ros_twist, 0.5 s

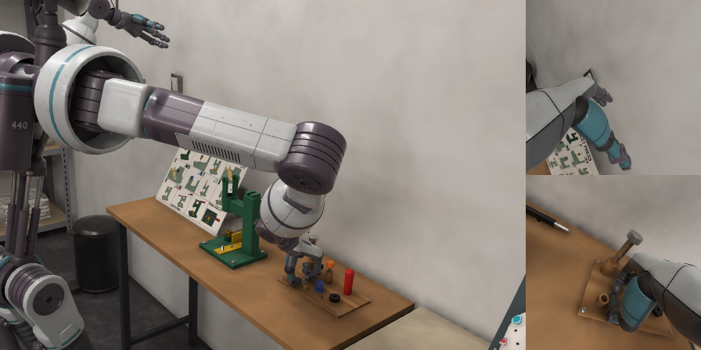R 517 -479 7, 2 -4 -100, 89 -45 4, 5, tips 24 38 133, 27 73 135, 9 55 81. L 755 337 645, 48 -84 -27, -71 -55 44, 119, tips 21 14 152, 30 -130 154, 6 -130 154. Base. Camera -735 -1159 837, 78 53 -33, 57 -82 5

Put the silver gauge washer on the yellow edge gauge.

right_twist: {linear: {x: -0.001, y: 0.001, z: 0.040}, angular: {x: 0.00, y: 0.00, z: 0.00}}
right_gripper: {position: 0.002}
right_thumb: {thumb_x: 0.000, thumb_y: -0.003, thumb_z: 0.001}
right_index: {index_x: -0.002, index_y: 0.002, index_z: 0.002}
right_middle: {middle_x: 0.000, middle_y: 0.000, middle_z: 0.005}
left_twist: {linear: {x: 0.000, y: 0.000, z: 0.000}, angular: {x: 0.00, y: 0.00, z: 0.00}}
left_gripper: {position: 0.119}
left_thumb: {thumb_x: 0.000, thumb_y: 0.000, thumb_z: 0.000}
left_index: {index_x: 0.000, index_y: 0.000, index_z: 0.000}
left_middle: {middle_x: 0.000, middle_y: 0.000, middle_z: 0.000}
cmd_vel: {linear: {x: 0.000, y: 0.000}, angular: {z: 0.000}}
